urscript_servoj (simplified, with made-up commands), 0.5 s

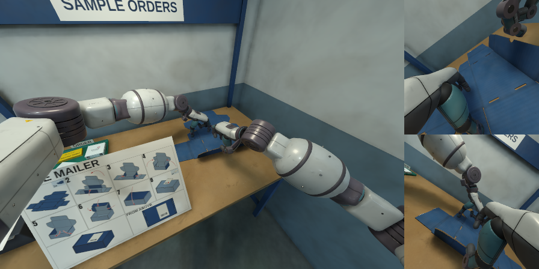R joints 71 43 -50 122 33 -62 36, 714 -51 110, 27 17 -95, 83 46 32, 27, tips 24 25 133, 25 91 135, 8 54 93. L joints 113 29 -101 70 111 -41 -34, 890 46 29, 2 -2 -100, -45 89 -3, 62, tips 22 -2 153, 21 -114 155, 8 -54 93. Torso joints 426. Base. Head 3 40. Camera 225 5 568, 76 4 -64, 5 -100 0
right: servoj([1.2457, 0.7560, -0.8775, 2.1258, 0.5774, -1.0744, 0.6302])
right: rq_move(197)
right: set_thumb([0.024, 0.025, 0.133])
right: set_index([0.025, 0.091, 0.135])
right: set_middle([0.008, 0.054, 0.093])
left: servoj([1.9721, 0.5131, -1.7714, 1.2217, 1.9372, -0.7096, -0.5911])
left: rq_move(123)
left: set_thumb([0.022, -0.002, 0.153])
left: set_index([0.021, -0.114, 0.155])
left: set_middle([0.008, -0.054, 0.093])
set_torso([0.426])
set_base([0.000, 0.000, 0.0000])
set_head([0.0513, 0.6984])

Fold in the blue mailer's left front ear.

right: servoj([1.2428, 0.5989, -0.9560, 2.1585, 0.4182, -1.2001, 0.7192])
right: set_index([0.024, 0.091, 0.135])
left: servoj([1.9509, 0.4999, -1.7727, 1.1928, 1.9541, -0.7077, -0.6251])
left: set_index([0.022, -0.114, 0.155])
set_base([0.000, 0.000, -0.0003])
